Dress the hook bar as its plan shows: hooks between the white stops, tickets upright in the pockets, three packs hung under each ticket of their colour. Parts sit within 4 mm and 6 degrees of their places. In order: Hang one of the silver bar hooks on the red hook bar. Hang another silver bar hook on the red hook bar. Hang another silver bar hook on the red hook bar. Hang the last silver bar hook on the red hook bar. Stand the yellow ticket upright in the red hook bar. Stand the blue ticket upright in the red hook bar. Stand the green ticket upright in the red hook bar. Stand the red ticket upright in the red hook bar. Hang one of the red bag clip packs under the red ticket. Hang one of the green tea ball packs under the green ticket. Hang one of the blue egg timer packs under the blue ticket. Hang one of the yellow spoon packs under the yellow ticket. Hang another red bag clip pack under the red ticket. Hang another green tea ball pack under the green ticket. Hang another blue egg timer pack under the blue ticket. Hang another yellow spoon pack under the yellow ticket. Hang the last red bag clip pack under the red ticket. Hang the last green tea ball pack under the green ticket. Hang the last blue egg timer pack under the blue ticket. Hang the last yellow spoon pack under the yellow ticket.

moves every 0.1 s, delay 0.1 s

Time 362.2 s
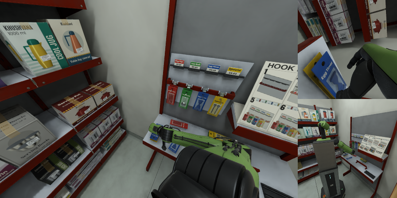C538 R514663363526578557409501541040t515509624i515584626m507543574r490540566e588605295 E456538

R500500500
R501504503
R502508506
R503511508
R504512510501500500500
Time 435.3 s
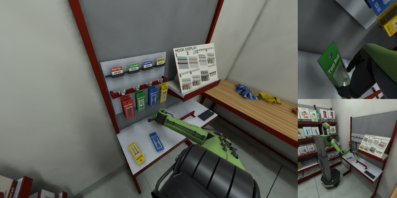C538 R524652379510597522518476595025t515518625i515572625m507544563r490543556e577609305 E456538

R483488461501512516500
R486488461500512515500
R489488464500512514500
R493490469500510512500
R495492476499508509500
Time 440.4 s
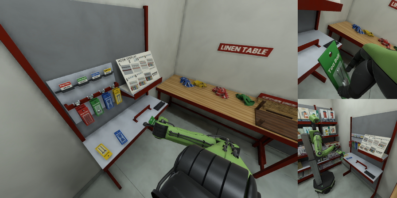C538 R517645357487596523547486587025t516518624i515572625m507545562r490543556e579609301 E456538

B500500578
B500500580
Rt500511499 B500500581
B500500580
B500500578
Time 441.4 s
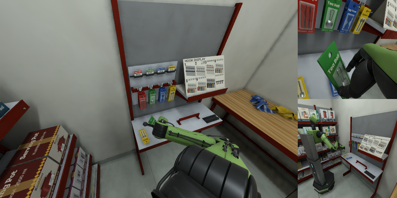C538 R517645357487596523547486587026t515518625i515572625m507545562r490543556e580609301 E456538

B500500533
R501500499 B500500523
B500500512
R501500499
hold
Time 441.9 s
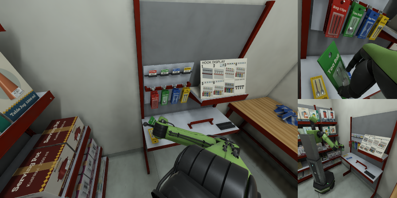C538 R517645357487596523547485587026t515518625i515572625m507545562r490543556e582609299 E456538

hold
hold
hold
R501500503501502501500
R503499507502505502500
R506498515503510505500
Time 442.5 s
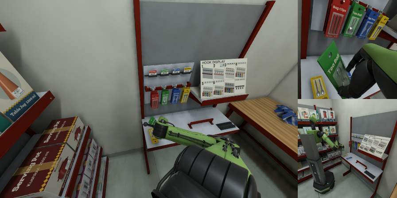C538 R517645358486596524549485586026t515518625i515572625m507545562r490543556e582609300 E456538

R509498522505514507500
R513496528507517508500
R515494531508519509500
R517492532509520510500
R518490532510520510500
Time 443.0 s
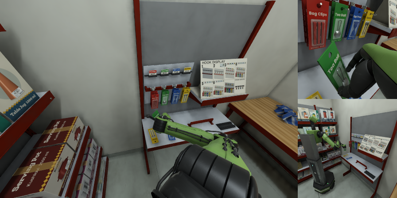C538 R523643372482590539573486567026t515518625i515572625m507545562r490543556e580606305 E456538

R520488532511520510500
R520487532511520510500
R520484531512518510500
R520484529512516509500
R518484525511514508500
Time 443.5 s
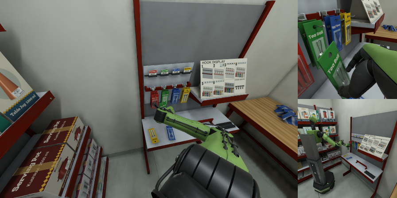C538 R533636390484577562593492535026t515518625i515572625m507545562r490543556e579602311 E456538

R515485521509511506500
R511488515507508504500
R507492510505505503500
R503495505
R501498501
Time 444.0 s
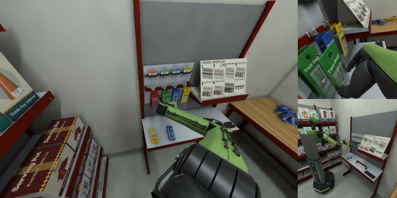C538 R539630399487567574598498519026t515518625i515572625m507545562r490543556e578599314 E456538

hold
hold
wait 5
R498500503
R498500507499500501500
R497501510
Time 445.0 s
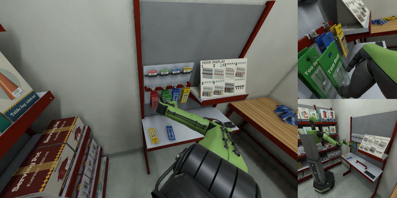C538 R539630400487567573598498519026t515518625i515572625m507545562r490543556e577600315 E456538

R496501511499499501500
R497500510
R498500508499499501500
R498501507
R498501506
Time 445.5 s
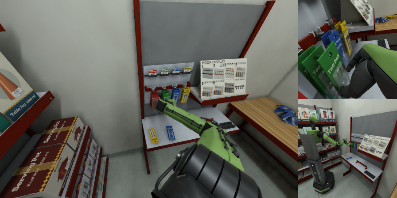C538 R537630405485568572598500520026t515518625i515572625m507545562r490543556e573602316 E456538

R498501506500500501500
R498502505
R499501502500500500500
hold
R500500499500500500500
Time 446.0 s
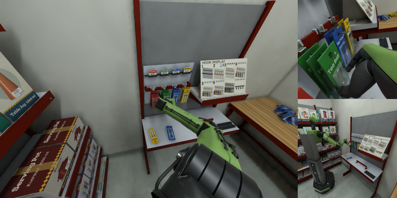C538 R537631408484568571598501520026t515518625i515572625m507545562r490543556e571603316 E456538

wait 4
R500500500
R500501500
R499502500
hold
R500501500t501508499i501492499
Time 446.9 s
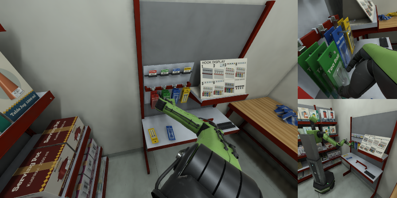C538 R537632408484568571598502521026t516518625i515572626m507545562r490543556e571604316 E456538

R500501500500500500500t500503500i500497500
Rt500499500i500501500
Rt499498500i500502500
Rt499497500i500503500
Rt499496500i500504500
Rt500497500i500504500m500499502r500499502
Rt500499500m500499506r500499505
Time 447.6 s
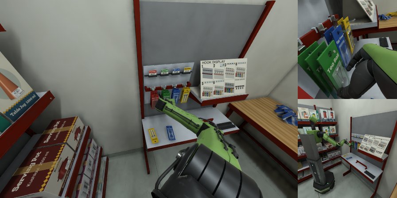C538 R537632408484569571598502521032t515514625i515577626m507545562r490543556e571604316 E456538

Rt500498500i500504500r500497506
R500497497500500499500t500496500i500506500m500500506r500498506
R501493492501501498500m500500506r500499505
R502488487502502498500r500500504
R504485482502503497500m500500503
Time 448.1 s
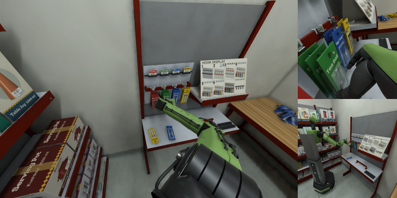C538 R537630405485568572598500520039t515510625i515584626m507544572r490540564e573602316 E456538

R509487479501504495500
R514495478498506493500
R520510484494508493500
R523525492490510494500m500500501
R523537497486509495500
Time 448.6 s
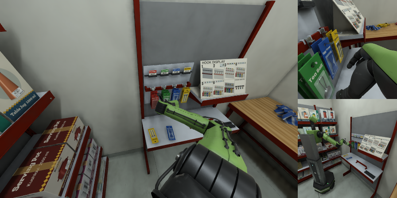C538 R545630396500572570599490510040t515509625i515584626m507544574r490540566e576601315 E456538

R521543498485508497500
R518546497484507498500
R515547495484506499500
R510547493484504500500
R507547491483503500500
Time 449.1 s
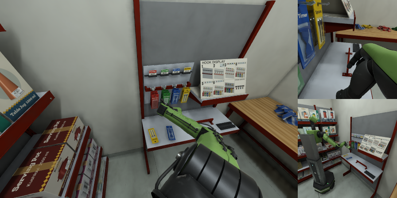C538 R555654393512588546599487500040t515509625i515584626m506544574r490540566e567611312 E456538

R503548489483502501500
R500547488484501502500
R496544487484500503500
R493541487484500503500
R490535488486499503500
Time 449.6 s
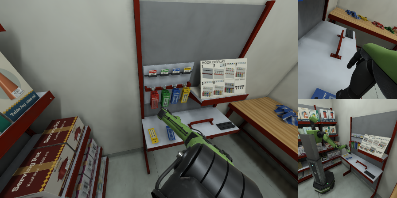C538 R555682385509599513600491501040t515509625i515584626m506544574r490540566e554619312 E456538

R489528490489498503500
R490519493493498503500
R492512495495499502500
R496506498
hold
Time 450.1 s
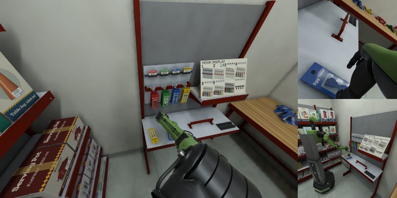C538 R551691381505600500600495504040t515509625i515584626m506544574r490540566e546620313 E456538

R499500500500500500500
hold
R500500500
R501504500
R501509500500500501500
R500514500500500502500
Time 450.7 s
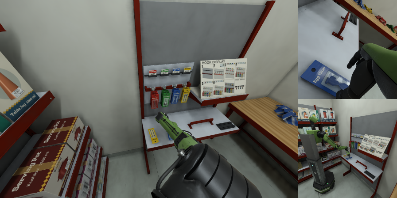C538 R551693381504600500600496504040t515509625i515584626m506544574r490540566e546620313 E456538

R500516500501500503500
R500514500
R500511500500500502500
R500508500
R500506500500500501500
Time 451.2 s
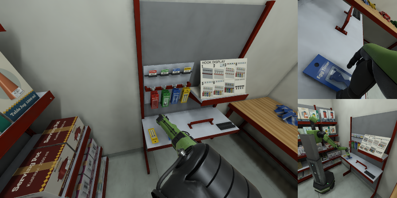C538 R551700381500600500600500504040t515509625i515584626m506544574r490540566e542620314 E456538

R500504500
hold
hold
Rt500503500i500497500
Ri500496500
Rt500503500
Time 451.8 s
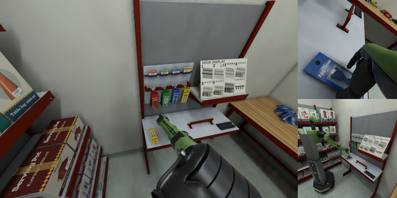C538 R551701381499600500600501504037t515511625i515582626m506544574r490540566e542620315 E456538

Rt500503500i500496500
Rt500503500i500495500
Rt500503500i500495500
Rt500504500i500494500
Rt500504500i500494500
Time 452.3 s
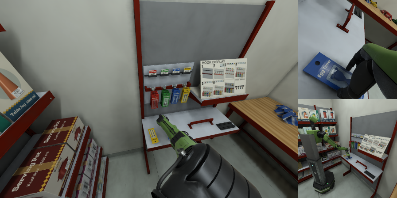C538 R551701381499600500600501504030t515515625i515576626m506544574r490540566e542620315 E456538

Rt500504500i500494500
Rt500500499i500494500
Rt500504499i500495499m500500499
Rt500509499i500492498m500500497r500500498
Rt501513498i501490497r500500497
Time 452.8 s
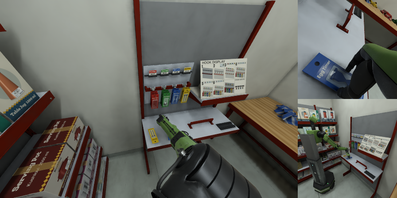C538 R551701381499600500600501504027t515516624i515572626m507544573r490540565e542620314 E456538

Ri501490498m500500497
Ri502489498m500500497r500500497
Rt500511499i501488498m500500497r500500497
Rm500500497
R500499500m500500497r500501497
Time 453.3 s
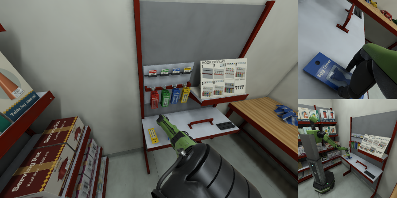C538 R551701381499600500600501504026t515517624i515573626m507544569r490540561e542620315 E456538

R500495500500500499500
R500490499500500498500m500500497r500501497
R502484499499498497500
R505479499497495496500m500500497r500501498
R510477498494490494500
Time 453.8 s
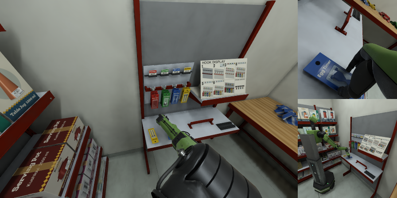C538 R552696381503600499600497507026t515517625i514572626m507544565r490541557e546621313 E456538

R515479495491486493500
R518483492488483493500
R519486491486481493500
R519489490485481493500
R519491489484481493500t499511498i502488497m500501499r500501499
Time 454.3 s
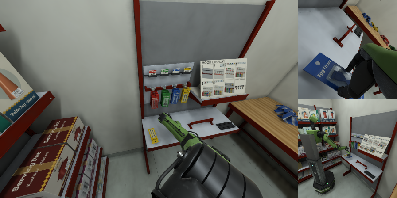C538 R561686377518597483593489536026t515517625i514572626m507544563r490542556e557619310 E456538

R519492488484482493500
R519493488483482493500
R518493487483482493500
R518494487483482493500
R518494487482483493500
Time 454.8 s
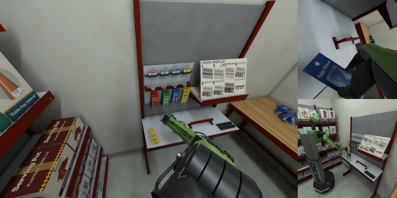C538 R572682370540585464573494568027t515517624i515572625m507545562r490543555e566617306 E456538

R518494488482483493500
R517494488482483493500
R517494488482484493500
R516494488481484493500
R516494488481484493500
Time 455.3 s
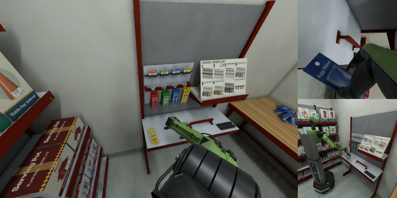C538 R582678363563564456549512586027t515517624i515572625m507545562r490543555e573614303 E456538

R516494488481484492500
R516493489481485492500
R516494489481485492500
R515494489480485492500
R515494490480486492500
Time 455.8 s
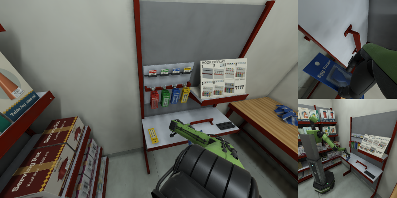C538 R592674357583537459527538589027t515517624i515572625m507545562r490543555e580611300 E456538

R515494490480486492500
R514494490480486492500
R514494491480486492500
R513495492481487493500
R511495492483489494500
